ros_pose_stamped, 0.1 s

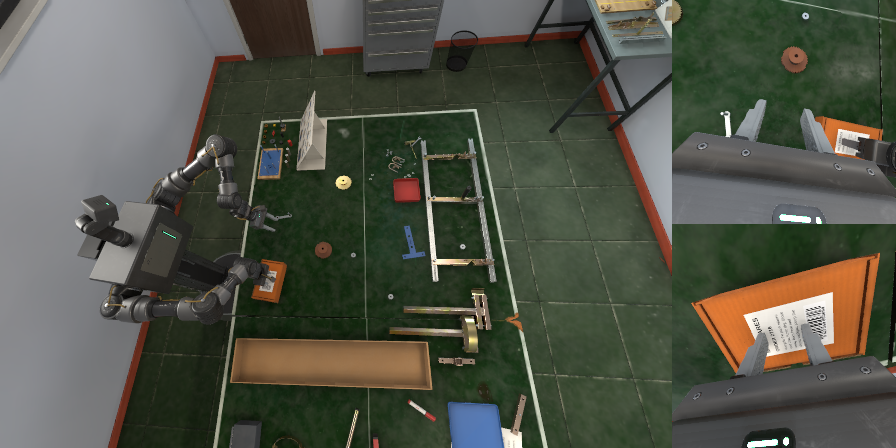R 513 -4 85, 0 0 -100, -2 -100 0, 47. L 545 250 264, 57 -1 -82, 0 -100 0, 50. Base. Camera 1087 -205 1584, -15 35 -93, 98 16 -10
right_pose: {position: {x: 0.5125, y: -0.0036, z: 0.0850}, orientation: {x: -1.000, y: 0.010, z: -0.002, w: 0.000}}
right_gripper: {position: 0.0472}
left_pose: {position: {x: 0.5449, y: 0.2496, z: 0.2642}, orientation: {x: 0.954, y: -0.001, z: 0.300, w: 0.002}}
left_gripper: {position: 0.0496}
base: {forward: 0.0000, left: 0.0000, turn_left: 0.000}

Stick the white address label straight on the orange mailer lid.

right_pose: {position: {x: 0.5109, y: -0.0285, z: 0.0829}, orientation: {x: -1.000, y: 0.010, z: -0.001, w: 0.000}}
left_pose: {position: {x: 0.5436, y: 0.2493, z: 0.2654}, orientation: {x: 0.953, y: -0.001, z: 0.301, w: 0.002}}
base: {forward: -0.0001, left: 0.0000, turn_left: 0.000}
